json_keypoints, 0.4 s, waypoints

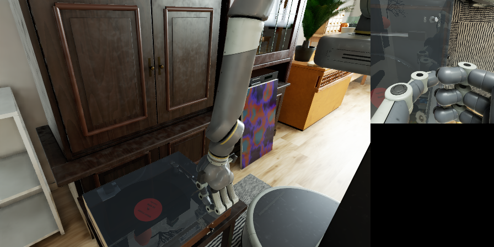R 240 469 583, 9 5 -99, -100 1 -9, 0, tips 0 0 175, 30 14 132, 0 14 133, -30 14 132. Camera -97 849 1135, 68 -56 -47, -63 -77 1
{"arm": {"points": [228.7, 463.6, 702.8, 249.6, 469.4, 584.3, 229.7, 469.5, 582.5], "thumb": [0.0, 0.3, 175.3], "index": [30.3, 14.4, 132.2], "middle": [0.0, 14.5, 132.6], "ring": [-30.3, 14.4, 132.2]}}

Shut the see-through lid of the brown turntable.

{"arm": {"points": [226.7, 460.6, 733.6, 247.4, 466.3, 615.1, 227.4, 466.4, 613.3], "thumb": [0.0, -1.0, 176.1], "index": [30.3, 14.5, 132.1], "middle": [0.0, 14.4, 132.7], "ring": [-30.3, 14.5, 132.1]}}
